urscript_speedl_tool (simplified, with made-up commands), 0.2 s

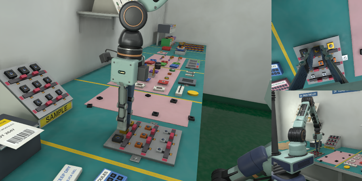R -10 287 528, -1 100 -1, 31 1 95, 24. Base. Camera 330, 3 34 94, 100 -8 0

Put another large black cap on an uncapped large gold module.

speedl(in_tool([0.000, 0.000, 0.020, 0.00, 0.00, 0.00]), a=5)
rq_move(232)
set_base([0.000, 0.000, 0.00])
